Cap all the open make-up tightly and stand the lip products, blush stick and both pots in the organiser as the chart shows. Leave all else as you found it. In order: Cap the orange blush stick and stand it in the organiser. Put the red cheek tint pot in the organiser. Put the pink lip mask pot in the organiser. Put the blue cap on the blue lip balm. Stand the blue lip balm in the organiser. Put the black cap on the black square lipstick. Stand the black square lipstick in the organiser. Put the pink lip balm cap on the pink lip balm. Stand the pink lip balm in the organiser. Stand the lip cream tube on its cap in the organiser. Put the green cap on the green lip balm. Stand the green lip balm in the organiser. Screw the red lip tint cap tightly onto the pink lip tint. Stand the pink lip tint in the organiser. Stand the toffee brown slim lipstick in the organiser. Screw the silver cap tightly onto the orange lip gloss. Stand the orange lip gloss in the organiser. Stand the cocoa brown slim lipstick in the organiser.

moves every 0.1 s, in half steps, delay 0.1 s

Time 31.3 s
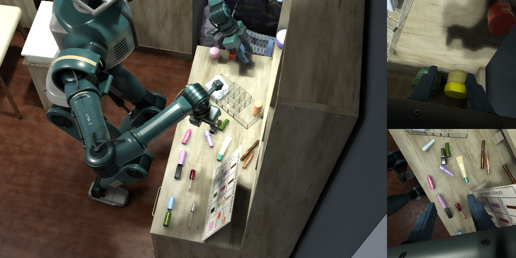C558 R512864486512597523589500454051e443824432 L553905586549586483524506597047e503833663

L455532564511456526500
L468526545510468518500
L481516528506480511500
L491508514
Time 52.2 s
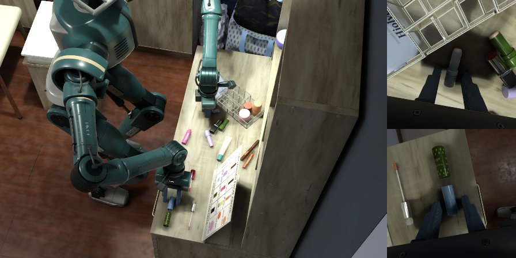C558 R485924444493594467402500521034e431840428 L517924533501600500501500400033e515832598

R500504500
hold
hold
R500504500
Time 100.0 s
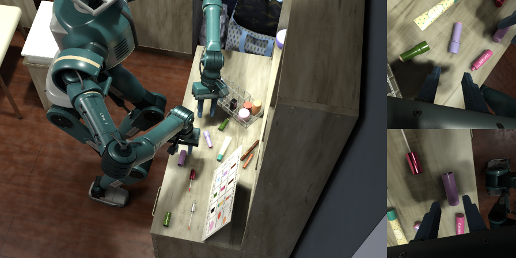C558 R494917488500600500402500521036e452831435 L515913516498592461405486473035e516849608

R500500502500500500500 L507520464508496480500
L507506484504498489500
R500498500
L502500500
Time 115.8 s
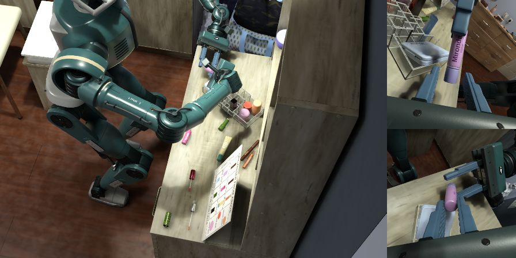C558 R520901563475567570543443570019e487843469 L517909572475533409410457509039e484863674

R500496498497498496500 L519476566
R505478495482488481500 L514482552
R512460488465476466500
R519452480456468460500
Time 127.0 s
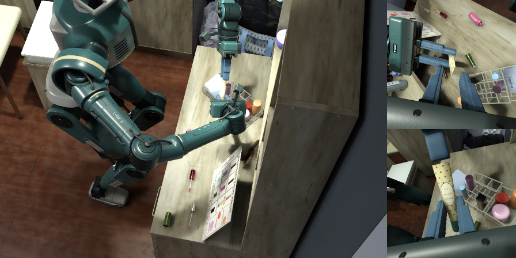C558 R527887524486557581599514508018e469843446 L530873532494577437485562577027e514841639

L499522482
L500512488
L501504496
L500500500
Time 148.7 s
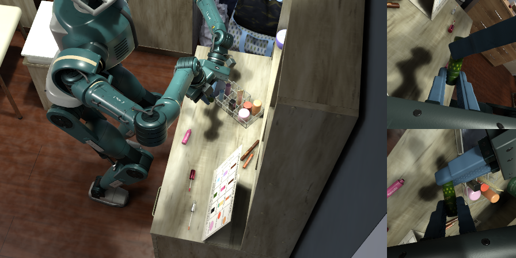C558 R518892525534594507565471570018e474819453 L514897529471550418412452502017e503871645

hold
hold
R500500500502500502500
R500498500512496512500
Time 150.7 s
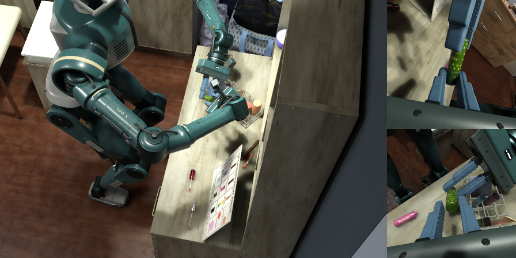C558 R518891524464570562566471570019e474840451 L514897529471550418412452502018e503871645

L500500500
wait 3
R500500498
R502498498 L498502502
hold
hold
L500502502500500500520
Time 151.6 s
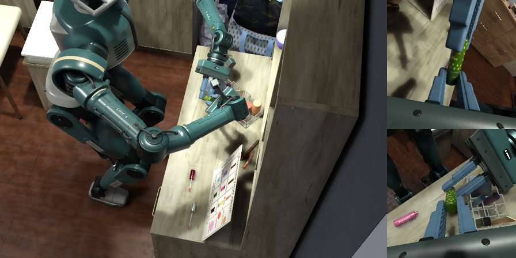C558 R518891524464570562566472570018e474840451 L514897529471549418412453502017e503871645

hold
hold
hold
hold
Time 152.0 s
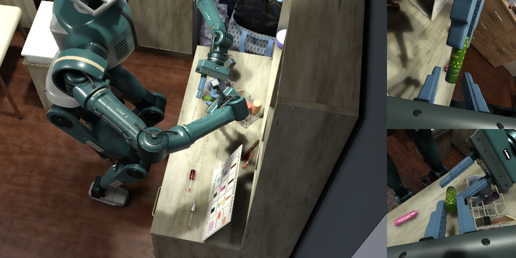C558 R518891524465570562566472570018e474840451 L514897529471550418412453502038e503871645

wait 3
L510482529
R502500502496502499500 L517466558
R515492515476504490500 L520458580
R532486530458506482500 L516462591
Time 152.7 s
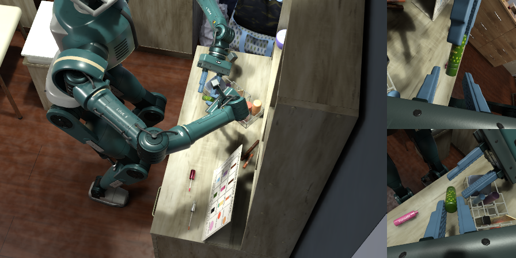C558 R518891524466573560566473570018e475838452 L516893537471550418412453502037e501868653

R543488541449510477500 L510464602
R547498542446512476500 L504470605
R547506542448512473500 L502480606
R546510538450512473500e542442592 L503490599
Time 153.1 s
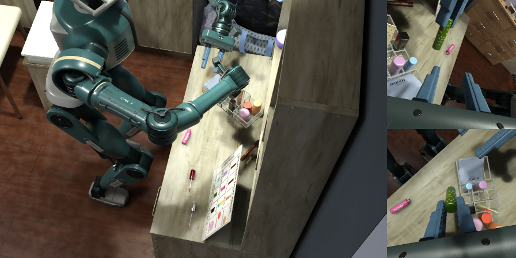C558 R528889533483594529568490573018e485825467 L518886559472550418412453502037e491861669

R539524531457510476500 L502496563
R529538523468508482500
R514550509482504489500
R504552501
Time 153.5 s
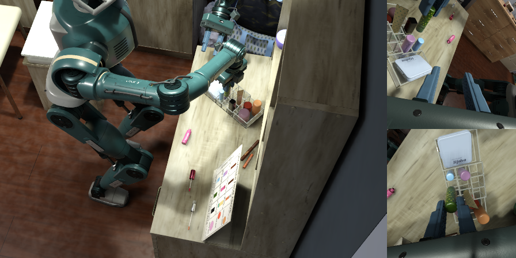C558 R534894538499600503572499570018e490820480 L518885570472550418412453502037e487859674

R500540500 L498500500
R500524500
hold
R500502500
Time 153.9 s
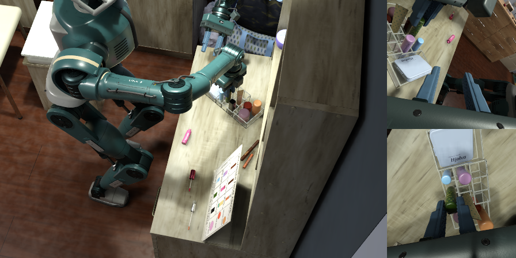C558 R535903539501600500572499569018e492824482 L518885570471550418412453502037e487859674

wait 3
R498502500
R496506501
R496510501
R498512500
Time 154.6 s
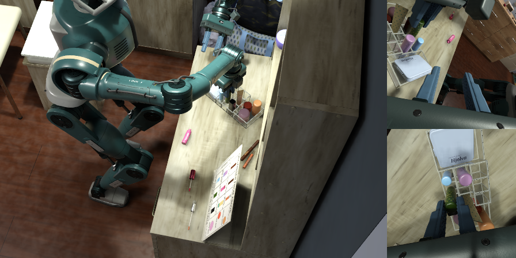C558 R535904539501600500572499569018e492824482 L518885570471550418412453502037e487859674

R500514500
R500514500
hold
R500502500
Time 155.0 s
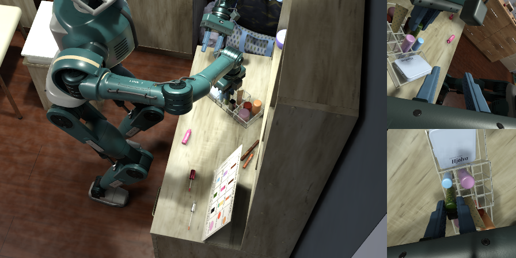C558 R535906539500600500572499569018e492826482 L518885570471550418412453502037e487859674

hold
hold
R500514500
R500528500
R500528500
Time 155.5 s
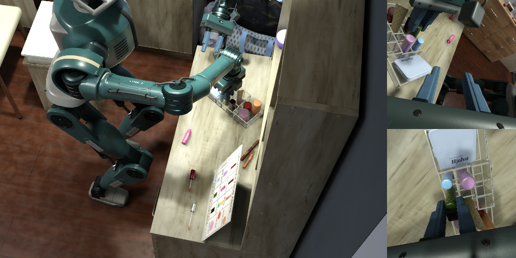C558 R534909539500600500572499569018e492827482 L518885570471550418412453502037e487859674

R500518502
R500510502
hold
hold
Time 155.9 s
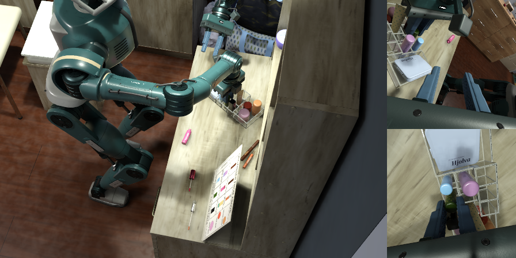C558 R535912539501600500572499569018e492829483 L518885570471550418412453502037e487859674

hold
R500502500
R500504500
hold
R500504498
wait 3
R500504500500500500514
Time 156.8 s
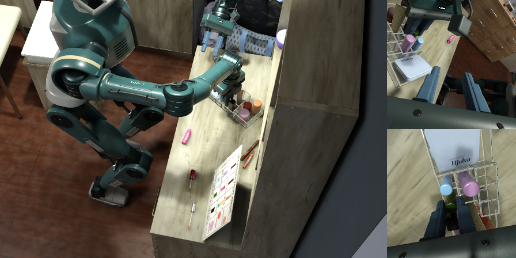C558 R535912539501600501572499569018e492829483 L518885570471550418412453502037e487859674

hold
hold
hold
hold
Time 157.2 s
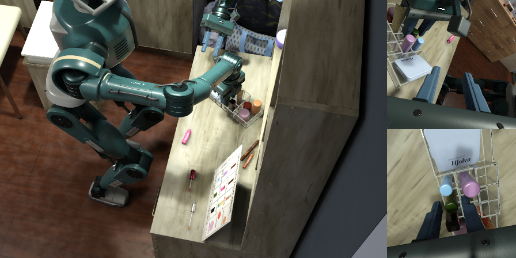C558 R535913539501600501572499569032e492829483 L518885570471550418412453502037e487859674

hold
R498462498
R492430491500506502500
R468442472500530500500e481450463
R441478446500554500500e470458441
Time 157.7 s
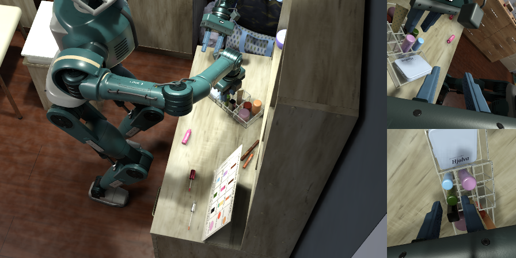C558 R533904538500600501575499566032e490822478 L518885570471550418412453502037e487859674

R421508430500572502500e461472426
R413528421500580502500e454480421
R409540420500582502500e450492420
R411542421500580502500e449500426
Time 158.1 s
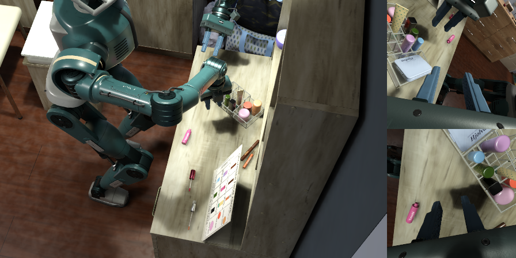C558 R518905524500600500597500526032e483818466 L518885570471550418412453502037e487859674

R422544432500574502500e449520428
R436542443500562500500e453538436
R454534460500544500500
R473520475500528502500e477524474
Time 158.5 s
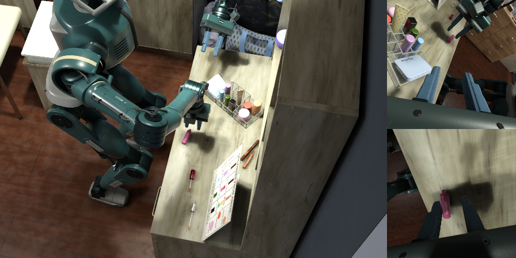C558 R502914510500600501596500472032e472822451 L518885570471550418412453502037e487859674

R488510490498514502500e489516486
hold
R500500500
hold
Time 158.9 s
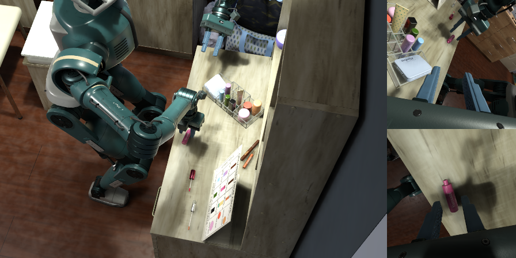C558 R498917506500600500591500460032e469826447 L518885570471550418412453502037e487859674

hold
R498512500500494500500
R496526501500492500500
R498530498500494500500
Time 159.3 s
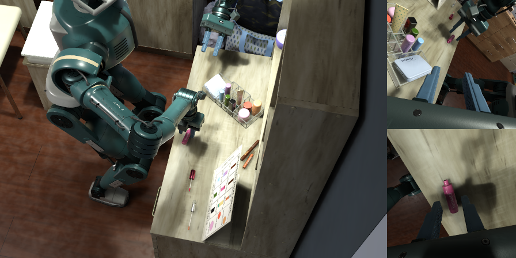C558 R497919506500600500593500462032e470826447 L518885570471550418412453502037e487859674

R500528498
R500526500
R500524500e502520500
R500514500e500514498
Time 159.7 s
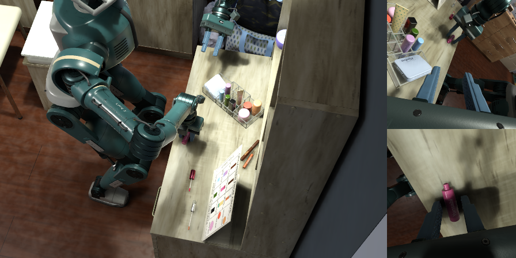C558 R497925506500600500593500464032e471830448 L518885570471550418412453502037e487859674

Re497508496
R500502500
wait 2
R500502500500500500468
hold
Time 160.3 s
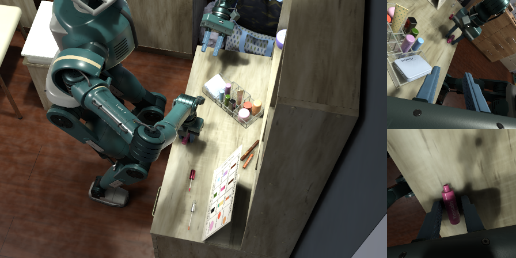C558 R497926506500600500593500464032e471832448 L518885570471550418412453502037e487859674

hold
hold
hold
hold
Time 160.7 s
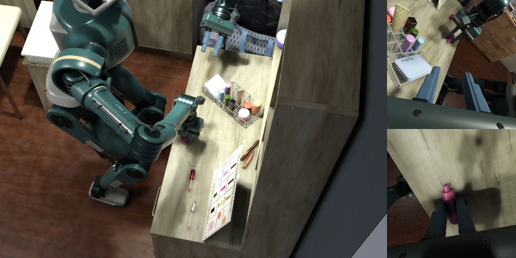C558 R497926506500600500593500464016e471832448 L518885570471550418412453502037e487859674

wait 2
R498466492500502498500 L494506448499502494496
R496432480500504498500 L486514397500504488500
R492420457502510500500 L480520376499504484500
R485422434500516502500e421460450 L482526375499504482500
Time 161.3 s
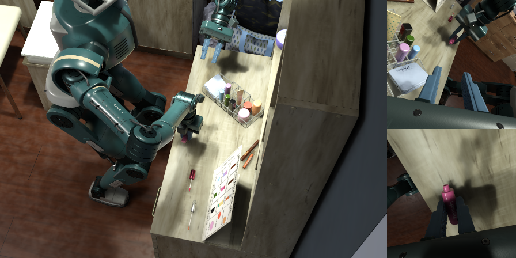C558 R497917503501600500592499461016e463826442 L516887556472551419409458504033e495864664

R480426420500518502500e407468449 L480530378497504482500e550524413
R479430414500518500500e399482454 L482532377497504482500
R479434410500518500500 L483534379499504482500
R481438410498518502500 L483534379499504484500
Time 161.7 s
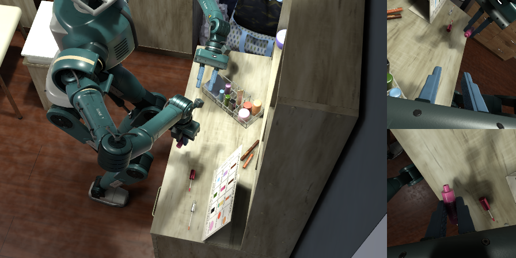C558 R493903488501600501587500451016e447822434 L513893533476552418406468508033e502868649

R480444408498520502500 L480536378499504484500
R481454412498518502500 L483536379499504482500
R487472443500510500500 L483538379499504482500
R496490478 L483540379499504482500
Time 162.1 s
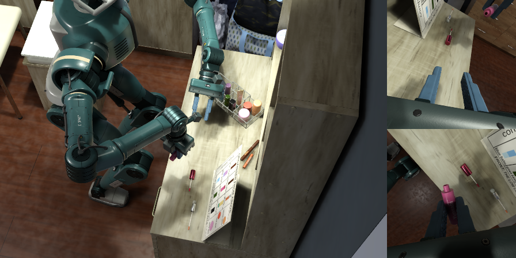C558 R489890467500600501579500439016e424826428 L508901504479555419403481512033e508873620

L483540379499504482500
L483540383501504482500
L484540395501504484500
L487538413499504486500
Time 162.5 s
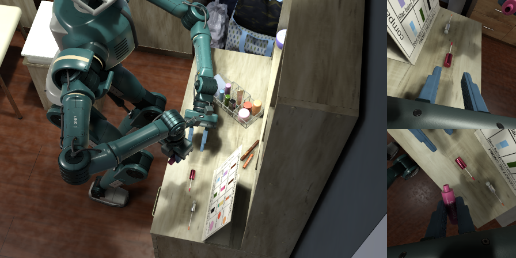C558 R489889466500600500579500438016e424826428 L504910479483557419401493516033e503875595

L492528438498502490500
L495518462499500494500
L499508482
hold
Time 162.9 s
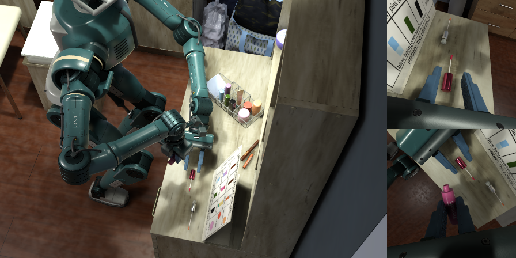C558 R489889466500600500579500438016e424826428 L502915467485557419402499518033e498875585

hold
hold
hold
L502508498
L501514494502500498500
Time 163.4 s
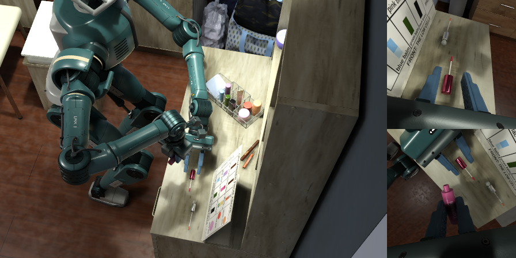C558 R489889466501600500579500438016e424826428 L503915467486557419401500517033e498875584

L499520494
L498522498
L500526500
L500524500
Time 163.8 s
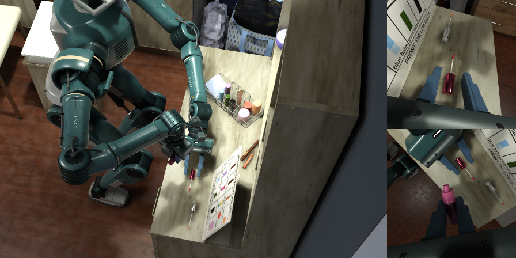C558 R489889466501600500579500438016e424826428 L503919466486558420401500517033e496876583

L500516500
hold
hold
L500502500500500500467
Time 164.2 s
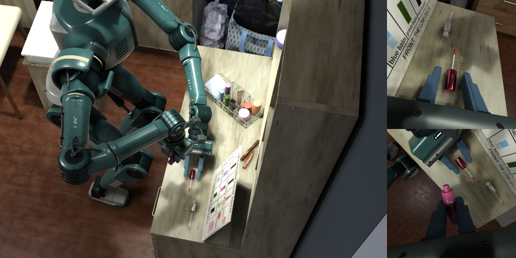C558 R489889466501600500579500438016e424826428 L503922466486558419401500517033e495878582

hold
hold
hold
hold
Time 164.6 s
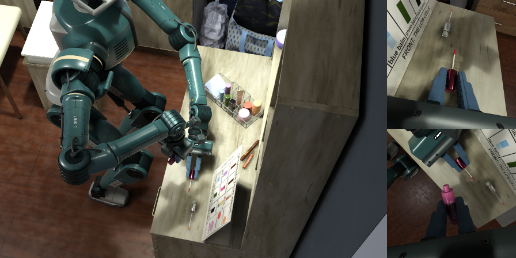C558 R489889466501600500579500438016e424826428 L503922466486557419402500517017e495878582

hold
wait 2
L504466511507496505500
R500502500 L508428529514488511500
R498502500 L513412557526478519500
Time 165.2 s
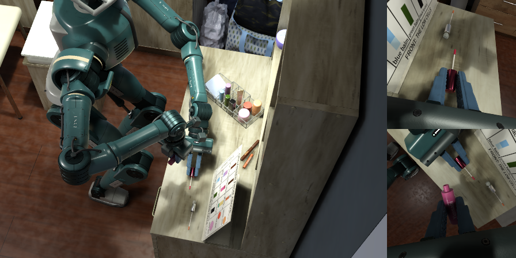C558 R489889466500600501579500438016e424826428 L503917467486560421401497515016e497876583

R503502506502498500500 L516418582536470528500
R525502532518486488500 L521422596539464531500
R551502561536474475500 L520424602540460529500
R562508576543468467500 L520426604541456525500
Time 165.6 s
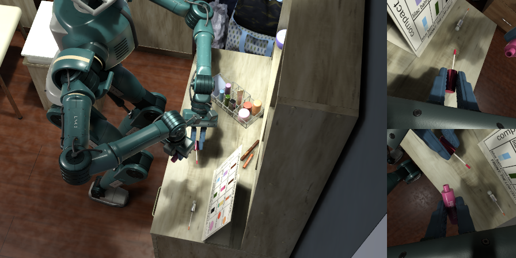C558 R494890473508599514585501447016e425827428 L507898488491578438404476484016e511859597

R564514577544466463500e510506500 L520426604541454523500
R564516577543468461500 L521426606539454521500
R564514577541470457500 L521426608538452519500
R562516578540472454500 L523428608538452515500
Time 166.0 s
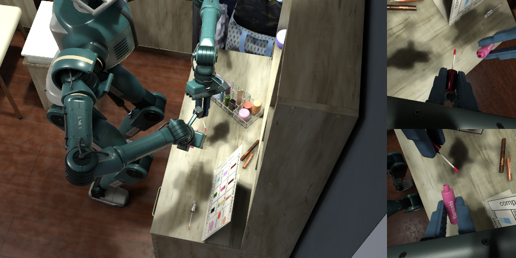C558 R507893490526584547594489467016e429829428 L512882511496592460421472445016e516845607

R560514576540472452500 L522432604537452511500
R558512570536476452500 L525452585532458508500
R556512567532480453500 L528472562525468503500
R553510565530484454500 L521488535515480503500
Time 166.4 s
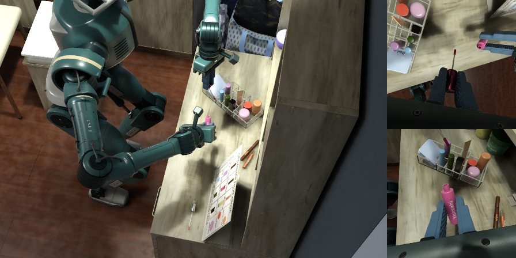C558 R519896506539557573591465478016e438839429 L517872529500598481443484419016e518834613

R551508563530488454500e528590519
R542504559526490456500e521594524
R526494550521494463500e510578522
R514486540515498475500e501558518
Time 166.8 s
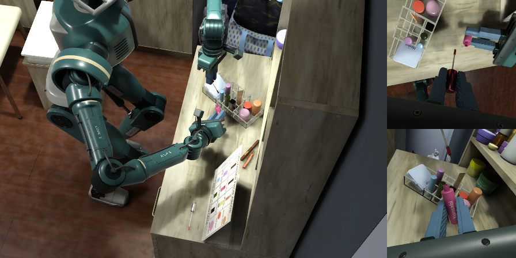C558 R528897518546528584579443476016e442856434 L518872531500599483447485417016e518833613

R507488527509500484500e500536512
R503494516506498491500
hold
hold
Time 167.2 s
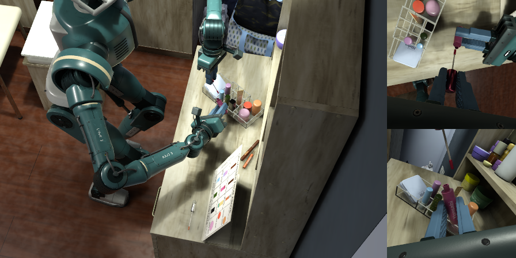C558 R529895522547520586574438474016e442862436 L518872531500599483446485417016e518833613

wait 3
R498496502 L496508499
R497494505 L494514499500502502500
R495494505 L494514499501502504500
R496494503 L494512499501502504500
